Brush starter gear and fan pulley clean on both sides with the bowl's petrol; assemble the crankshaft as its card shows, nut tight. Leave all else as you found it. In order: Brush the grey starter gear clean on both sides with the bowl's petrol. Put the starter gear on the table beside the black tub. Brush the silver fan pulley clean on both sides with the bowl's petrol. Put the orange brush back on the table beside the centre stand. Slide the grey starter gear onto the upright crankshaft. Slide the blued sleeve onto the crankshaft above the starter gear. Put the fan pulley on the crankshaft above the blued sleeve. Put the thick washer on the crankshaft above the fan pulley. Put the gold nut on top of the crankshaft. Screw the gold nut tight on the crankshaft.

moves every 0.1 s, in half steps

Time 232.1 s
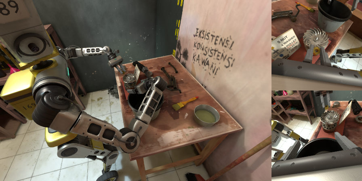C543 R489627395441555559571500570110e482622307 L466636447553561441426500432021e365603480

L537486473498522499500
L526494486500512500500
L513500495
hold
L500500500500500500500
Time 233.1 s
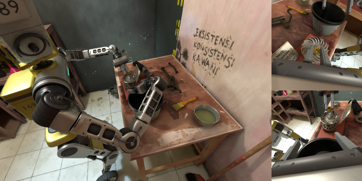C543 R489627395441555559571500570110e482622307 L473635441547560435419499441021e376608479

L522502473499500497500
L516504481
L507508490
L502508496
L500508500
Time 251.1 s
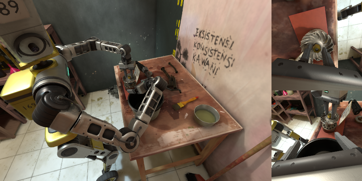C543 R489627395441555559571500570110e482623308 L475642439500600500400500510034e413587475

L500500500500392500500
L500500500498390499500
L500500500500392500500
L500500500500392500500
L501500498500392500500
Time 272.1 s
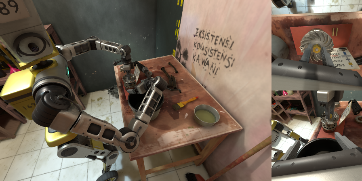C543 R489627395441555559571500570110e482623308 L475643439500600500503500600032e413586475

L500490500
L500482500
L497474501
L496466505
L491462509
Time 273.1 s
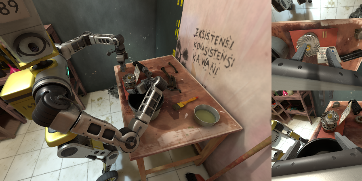C543 R489627395441555559571500570110e482623308 L465627449502600500504500600074e400579482

L437478559498500499527
L444484553500500500500
L455486545500500500509
L468492531
L481496518
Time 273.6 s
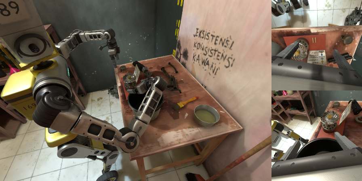C543 R489627395441555559571500570110e482623308 L452623462503600499504500600110e382576486

L492498507
hold
hold
L500500500
hold
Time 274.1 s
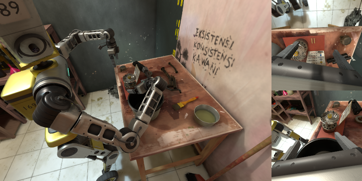C543 R489627395441555559571500570110e482623308 L451622463503600500504500600110e381576486

hold
hold
hold
hold
hold
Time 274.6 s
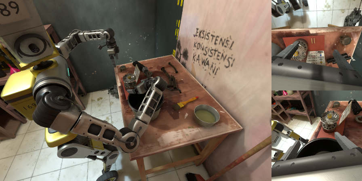C543 R489627395441555559571500570110e482623308 L451622463503600500504500600110e381576486

hold
hold
hold
hold
hold
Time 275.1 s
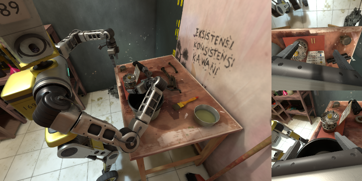C543 R489627395441555559571500570110e482623308 L451622463503600500504500600110e381576486

hold
hold
hold
hold
hold
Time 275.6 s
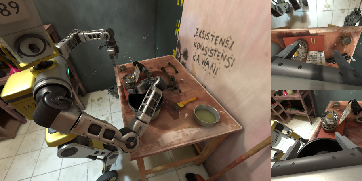C543 R489627395441555559571500570110e482623308 L451622463503600500504500600110e381576486

done
